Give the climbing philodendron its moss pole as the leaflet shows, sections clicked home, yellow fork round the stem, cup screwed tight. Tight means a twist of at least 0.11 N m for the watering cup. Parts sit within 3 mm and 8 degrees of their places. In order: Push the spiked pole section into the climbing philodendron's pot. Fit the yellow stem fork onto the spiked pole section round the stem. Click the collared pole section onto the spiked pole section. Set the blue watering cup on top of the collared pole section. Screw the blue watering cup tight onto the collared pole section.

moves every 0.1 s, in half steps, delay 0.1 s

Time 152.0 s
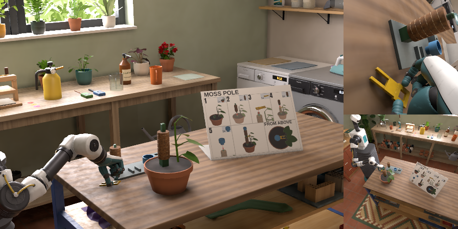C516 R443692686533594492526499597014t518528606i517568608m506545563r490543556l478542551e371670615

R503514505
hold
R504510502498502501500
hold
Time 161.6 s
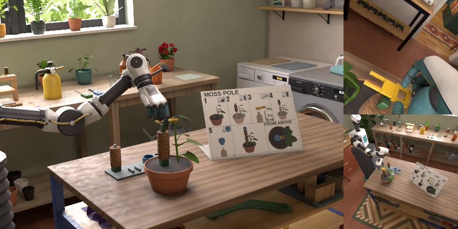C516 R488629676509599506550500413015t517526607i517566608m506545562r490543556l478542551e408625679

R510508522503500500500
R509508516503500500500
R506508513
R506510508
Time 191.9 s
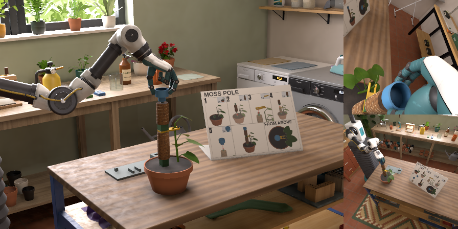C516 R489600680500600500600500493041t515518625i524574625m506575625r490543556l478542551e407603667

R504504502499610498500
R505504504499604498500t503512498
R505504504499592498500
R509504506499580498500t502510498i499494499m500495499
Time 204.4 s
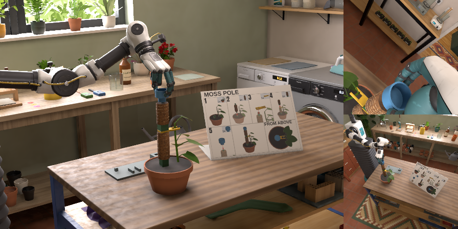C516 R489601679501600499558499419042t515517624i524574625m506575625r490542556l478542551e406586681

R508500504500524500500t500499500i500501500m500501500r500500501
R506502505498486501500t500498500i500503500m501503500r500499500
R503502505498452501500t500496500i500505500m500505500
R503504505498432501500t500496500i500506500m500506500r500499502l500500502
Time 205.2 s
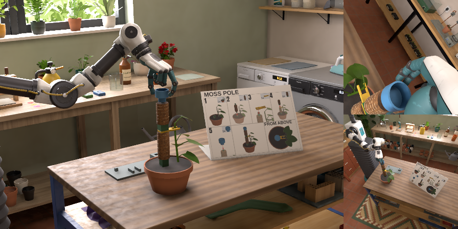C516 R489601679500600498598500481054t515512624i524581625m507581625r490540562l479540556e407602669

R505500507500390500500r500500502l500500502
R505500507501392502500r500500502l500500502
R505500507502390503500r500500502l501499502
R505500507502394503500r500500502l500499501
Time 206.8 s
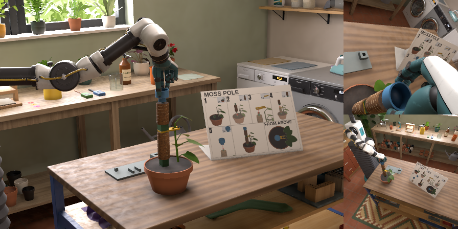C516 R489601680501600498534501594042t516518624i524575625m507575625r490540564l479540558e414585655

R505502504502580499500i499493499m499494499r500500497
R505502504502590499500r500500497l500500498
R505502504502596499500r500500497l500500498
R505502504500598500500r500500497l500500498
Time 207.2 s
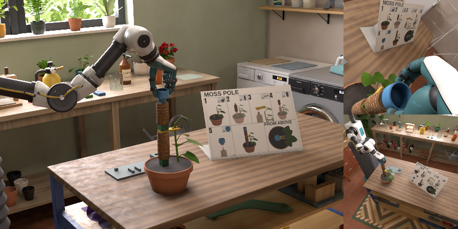C516 R489601680501600499578500563042t516518624i524574625m506575625r490540561l479540555e411598654

R505502504500598500500
R505502504502598499500t499511498r500501497l500501498
R504502502502600499500
R504502502500600500500
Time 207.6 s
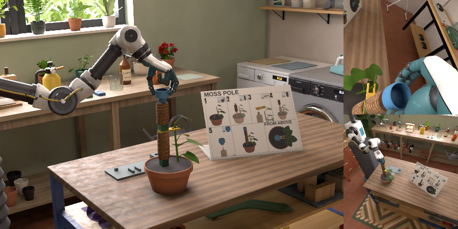C516 R489601680501600500599499486042t515518624i524574625m506575625r490541557l478541553e407603668

R504502502497598500500i500494499r500501499l500501498
R504502502497596500500
R505502504499588498500
R508500504499578498500t500509499i499496499m500496499r499501500
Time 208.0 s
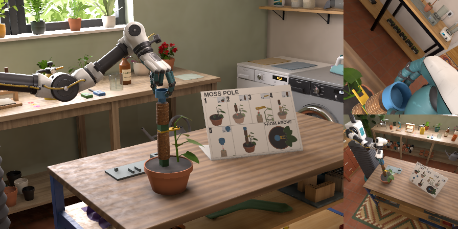C516 R489601680500600499572499431042t515518624i524574625m506575625r490541556l478542551e406595678

R508500504499548498500t500503500i499499500m500499500r499500500
Rt500499500i500501500m500501500r500499500l500500501
R506502505500478500500t500497500i500503500m500503500r501499500
R505502504500448503500t500496500i500505500m500505500
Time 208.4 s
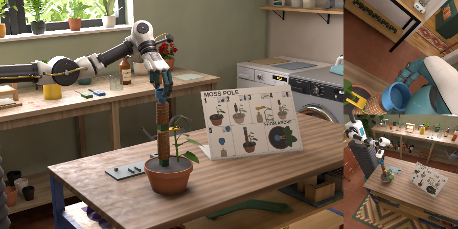C516 R489601679501600499555499417045t515515624i524575625m506576625r490541557l478542551e406585682

R502504503498428501500
R503502505498410501500t500498500
R505504507498396501500i500502500m500502500r499500503l500500501
R505500507500390503500i500502500r499499504l501497503
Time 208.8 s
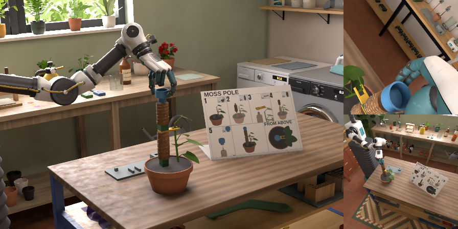C516 R489601679501600499590499457052t515513624i524579625m506580625r491541557l478542552e406598676

R505500507501390502500r499499507l500498503
R505500507501392502500l501498505
R503500508501390502500r500500504
R505500507501390502500l501500504
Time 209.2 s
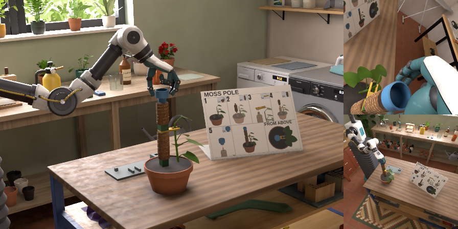C516 R489601679501600498590500544054t515512624i524581625m506581625r490540564l479539557e409602657

R506498505501394502500r500500502l500500502
R508500504502408503500l500500502
R511500505504420502500t500503500i500497500m500497500
R511500505503440500500t500505500i500495500m500495500
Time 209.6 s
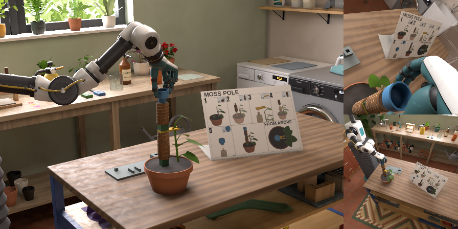C516 R489601680501600498546501589054t515512624i524581625m506581625r490540566l479539559e412592654

R511498505502460499500t500505500i500495500m500495500
R510500503500478500500t500504500i500495500m500495500
R511500505500492500500t500499500i500495500m500495500
Ri500495500m500498500
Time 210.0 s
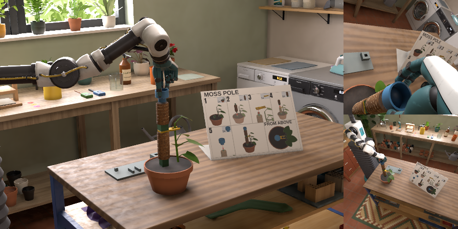C516 R489601680501600499521501598044t515516624i524575625m506575626r490540566l479539560e414578657

Rt500504500i499499500
Rt500510499i499499500m500498499r500501498l500500498
R511500502t501514498i499497499m500496498r500500497l501500497
R511500502500508500500
R510500503500530500500t500512498i500493499m500493498r500500497l501501497
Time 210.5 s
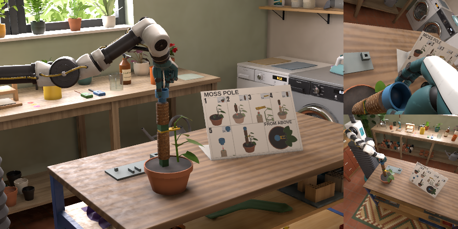C516 R489601680501600499521501598042t515518624i524575625m506575625r490540564l479539558e414579657

R508500504500552500500r500500497
R505502504500572500500l500500498
R504502502500586500500r500500497l500500498
R504502502502592499500
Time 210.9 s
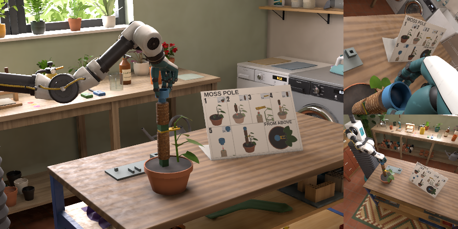C516 R489601680501600499553501585042t515518624i524574625m506575625r490540561l479540555e412593654

R505502504502596499500r500501497l500501498
R505502504500598500500
R504502502500600500500
R504502502500600500500m500493499r500501498l500501498
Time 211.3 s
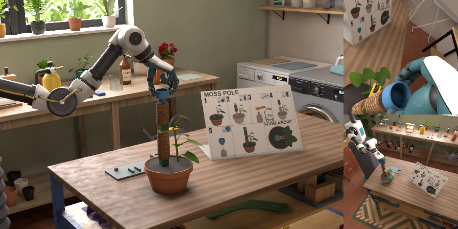C516 R489601679501600499598500521042t515518624i524574625m506575625r490541558l478541553e408604663

R504502502499600498500
R504502502499600498500
R504502502499598498500r500502499
R505502504499592498500
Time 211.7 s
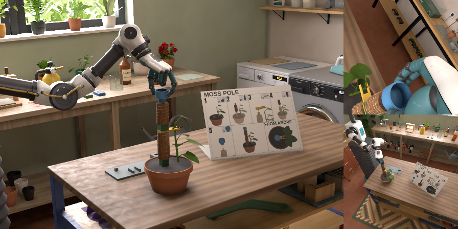C516 R489601679501600499587499451042t515518624i525574625m506574626r490541556l478542551e406597676

R508500504499586498500t501511499
R508500504499560498500t500505499i499497499m500497499r499500500
R508500504500532500500t500501500i500501500m500501500r500499500
R506502505500494500500t500498500i500503500m500503500
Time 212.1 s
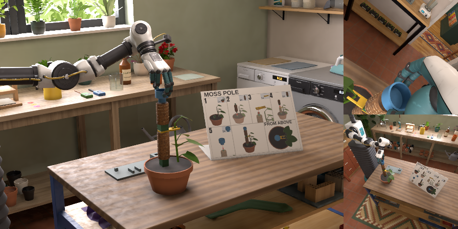C516 R489601679501600499551498414043t515516624i524573625m506574626r490543556l478542551e406582682

R505502504498458501500t500497500i500505500m500505500
R502504503498436501500t500495500i500507500m500506500r500498502l500499502
R503502505498418501500r500499504l500499503
R503502505500400503500t500499500r500499507l501497504
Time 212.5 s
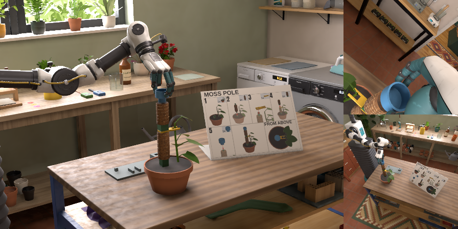C516 R489601679501600499576499435053t515512624i524580625m506580626r490541557l478541552e406597677

R505502507500392503500l501499505
R505500507500390500500i499500500r500500504
R503500508500390500500t500501500r500500503l500500503
R502500506501392502500
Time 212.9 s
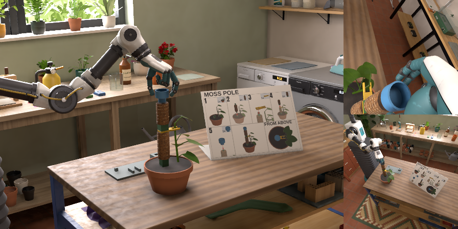C516 R489601679501600498600499508054t515512624i524581625m506581626r490541563l479539557e408604662

R505500507501392502500r500500502l500500502
R506500505502392503500
R509500506502402503500
R511498505501416502500
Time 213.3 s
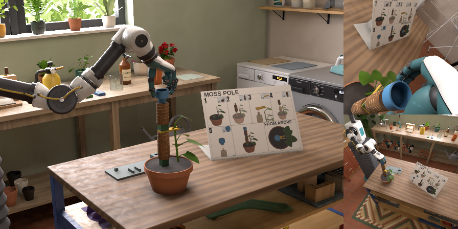C516 R488601679501600498571501571054t515512624i523581625m506581626r490540565l478539559e411598654

R511498505503432500500t500505500i500495500m500495500
R510500503503450500500
R510500503500470500500t500505500i500495500m500494500
R510500503500488500500t500504500i500495500m500494500
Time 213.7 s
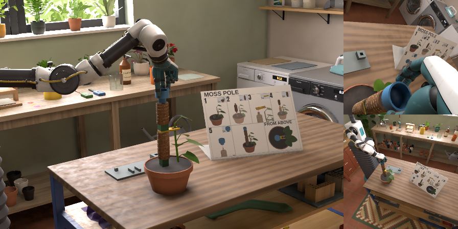C516 R489601680501600499524501597046t515516624i523577625m506577626r490541566l478539559e414579657

R511500505t500499500i500495500m500499500
Rt499500500i500499500m500499499
Rt500505500i500499500m500497499
R512500504500510500500t501511498i500497499m500495498r500500497l501500498
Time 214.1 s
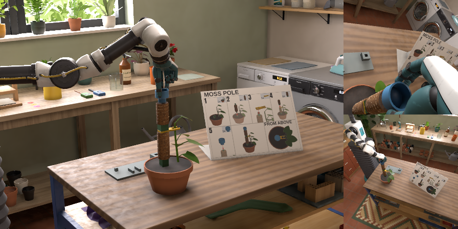C516 R489601680501600499521500598045t515516624i524575626m506576625r490541566l478539559e414578657

R510500503500532500500t501513498i500495499m500494498
R508502504500554500500t501511498l501500497
R505502504500572500500t500511498i499493499m500492498r500500497
R503502505500588500500l500500498
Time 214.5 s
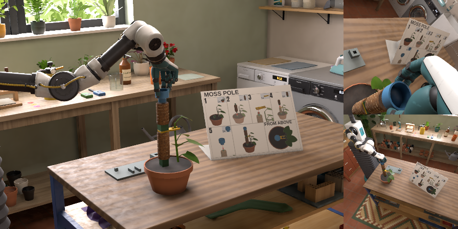C516 R489601679501600499554501584042t516518624i524575625m506575625r491540562l479539556e412593653

R503502505502596499500r500500497l500500498
R505502504502598499500r499500497l500500498
R505502504500598500500
R505502504500600500500i499494499m499493499r500501497l500501498
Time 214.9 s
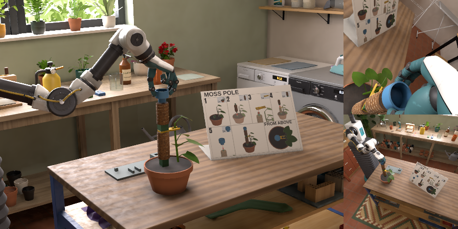C516 R489601680501600499596500528042t515518624i524574625m507575625r490540559l479540554e408604660

R504502502500600500500
R504502502499600498500
R504502502499600498500r500501499l500501498
R504502502500598500500
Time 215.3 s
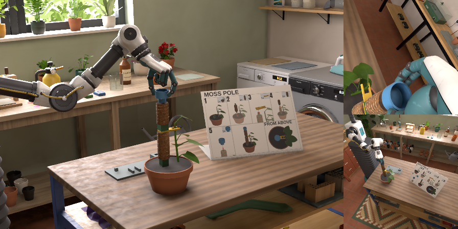C516 R489601679501600499590499457042t515518624i524574625m506575625r490541557l478541552e406600674

R505502504500592500500
R508500504499584498500t501511499i499495500m500494499r499501499
R508500504499558498500t500505500i500498500m500498500
R508500504499528498500t500499500i500501500m500501500r500499500
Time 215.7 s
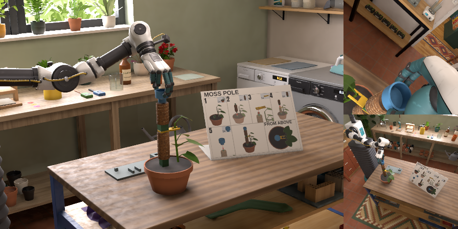C516 R489601679501600499555499416042t515517624i523574626m506574626r490542556l478541551e406587681

R506502505500490500500t500498500i500503500m500503500r501499501
R505502504498454501500t500496500i500505500m500505500
R503504505498434501500i500505500m500505500
R503504505498416501500t500497500
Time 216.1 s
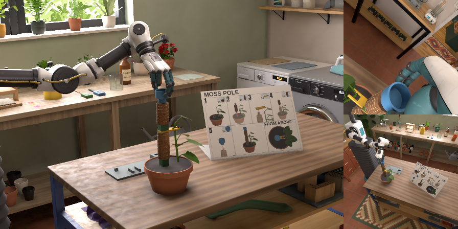C516 R489601679501600499567499426049t515514624i524578626m506578626r491541557l478541551e406589681

R503502505498400501500t500499500m500502500r500499502l500499502
R503502505498392501500i500501500r500498503l500498505
R503500508500392503500r499499506l500499504
R503500508500390503500r499500504
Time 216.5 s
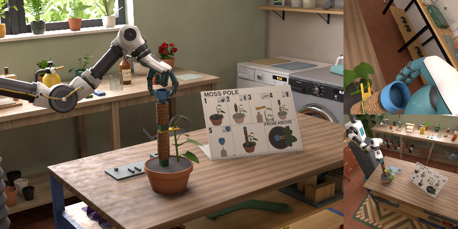C516 R489601679501600498600499500054t515512624i524580626m506581626r491540560l478540555e407604665

R505500507501390502500r499500503l501499503
R505500507501390502500r500500502
R506500505502394503500r500500502l501499503
R507500507502404503500r500500502
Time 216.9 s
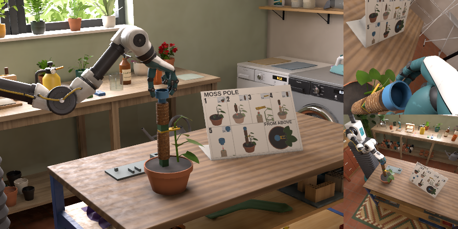C516 R488601679501600497570501571054t515512624i524581626m506581626r490540564l479539558e411598654

R511498505504416502500r500500502
R511500505503434500500t500505500i500495500m500494500l500500501
R510500503502454499500
R510500503500472500500t500505500i500495500m500494500
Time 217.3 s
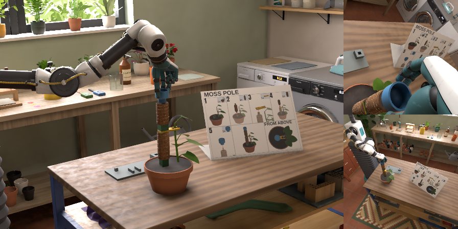C516 R489601680501600499529501596049t515514624i524578626m506578626r490540566l479539559e414585655

R511500502500488500500t500504500i500495500m500494500
Rt500499500i500494500m500499499
Rt500502500i500499500m500498499
Rt500507499i500498499m500496498r500500499l500501499
R510500503501512502500t500512499i499496499m500494499r500500497l501500498
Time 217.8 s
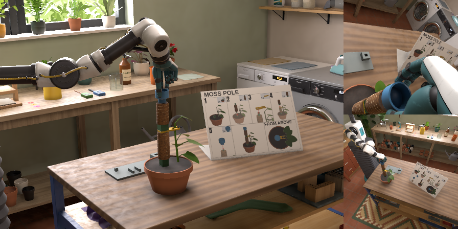C516 R489601680502600499521501598044t516516625i524575626m506575626r490540566l479539559e414579657

R510500503501536502500t500512498i499494499m500494498l501500497
R508500504500556500500t500512498i499493499m500492498r500500497l501501497
R503502505500574500500r500500497l501500497
R503502505500588500500r500500497l500500498
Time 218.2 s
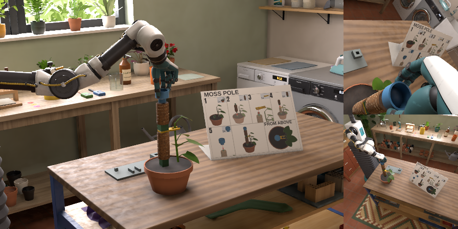C516 R489601680501600499549501587042t515518624i524574625m506575625r490540563l479539556e412594653

R503502505500594500500r500500497l500500498
R505502504502598499500
R505502504502600499500t501511498r500501497l500501498
R504502502500600500500
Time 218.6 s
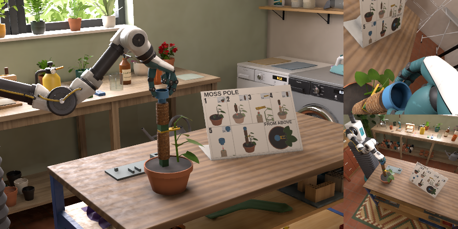C516 R489601680501600499590500543042t515518624i524574625m506575625r490540560l479539554e409603657

R504502502500600500500
R504502502499598498500r500501499l500501499
R502502503499600498500
R502500503500598500500
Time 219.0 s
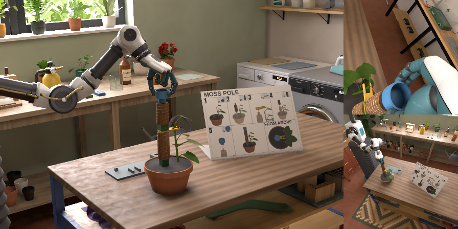C516 R489601679501600500596499473042t516517624i524574625m506574625r490541558l479540552e406603670

R505500504500590500500r499501499l500501499
R508500504499580498500t500511499i499495499m500494499
R508500504499558498500t500505500i500498500m500497500r500501500
R507500507499528498500t501500500i500501500m500501500r501499501l500499501
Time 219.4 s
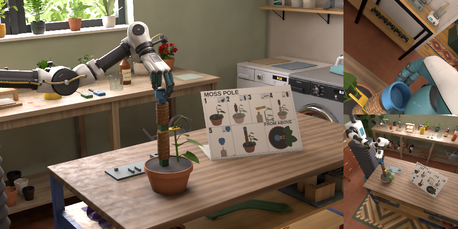C516 R489601679501600499554499416042t516517624i524574625m506574626r490542556l478542551e406584682

R506500505498488501500t500498500i500503500m500503500
R505502504500454503500t500496500i500505500m500505500
R503504505498434501500t499495500i500506500m500506500r500499502l501499502
R503504505498414501500r499500504l501498503
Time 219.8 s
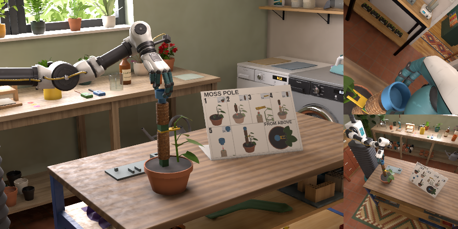C516 R489601679501600499561499421047t516514624i524577626m506577626r491541557l478541552e406588681

R503502505500400503500t499499500r499499503l501499505
R503500505500394503500r499501505
R505500507500392500500t500501500l500499503
R505500507500388500500t500501500r500501503l500500502
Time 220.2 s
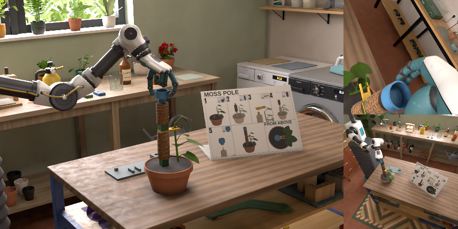C516 R489602679500600498598500478055t515511624i524581626m506581626r490540562l479539556e406603670

R505500507501388502500r500500502l500500502
R505500507501390502500
R505500507501394502500
R506500505502402503500r500499501
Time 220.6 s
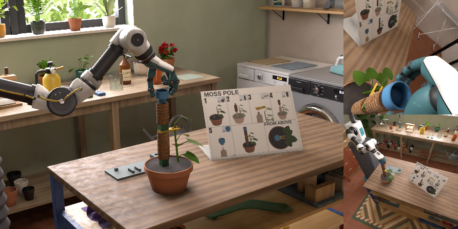C516 R489602680501600497576501565054t515512624i524581626m506581626r490541565l479539559e411599654

R511500505502416503500
R512498504503432500500t500505500i500495500m500494500
R510498503502452499500
R510500503500474500500t500505500i500495500m500494500
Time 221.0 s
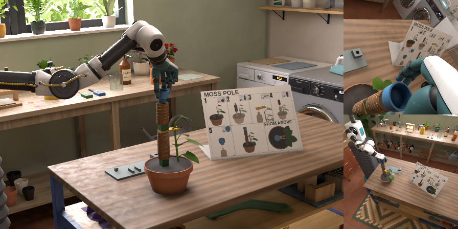C516 R489601680501600499528501596050t515514625i524579626m506579626r490540566l479539559e414582656

Rt500504500i500495500m500494500
Rt500499500i500494500m500499500
Rt499500500i500499500m500498499
Rt500505499i500498499m500497498r500500499
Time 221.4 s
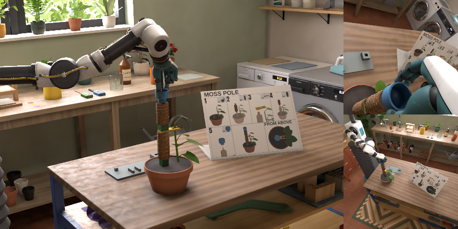C516 R489601680501600499521501598044t515516625i524575626m506575625r490540566l479539559e414579657

Rt500511498i499497499m500495498r500500497l500500498
Rt501513498i499495499m500494498l501500497
Rr500500497
R512502504i499494499m500493498r500500497l501501497
Rr500500497
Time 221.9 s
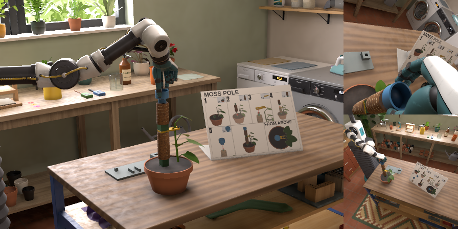C516 R489602680501600499521501598042t516517624i524575625m506574625r490540562l479539556e414579657

Rm500493499r500500497l500500498
Rr500501497l500500498
R510500503500504500500
R510502503500526500500t500512498r500501498l500501498
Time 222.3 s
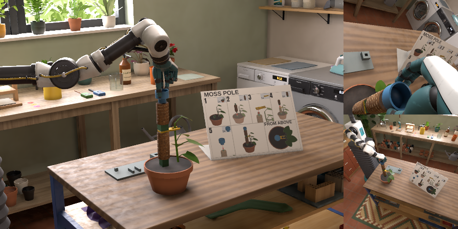C516 R489601680501600499522501598042t516517624i523574625m506574625r490540559l479540554e414579657

R510502503500550500500
R505502504500572500500i500494499r500501498l500501498
R504502502500586500500
R504502502502594499500
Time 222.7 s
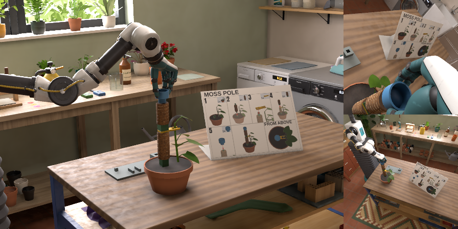C516 R489601680501600498565501576042t515518624i524575625m506575626r490541557l478541551e411597653

R505504504502598499500r499501499l500501500
R503502505502600499500
R504502502500600500500
R504504502500598500500
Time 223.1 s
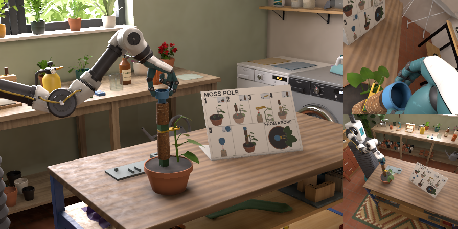C516 R489602680501600499597499523042t515518624i524575625m506575626r490542556l478542551e408604659

R504504502500600500500
R504502502500600500500
R504502502500600500500
R505502504499592498500
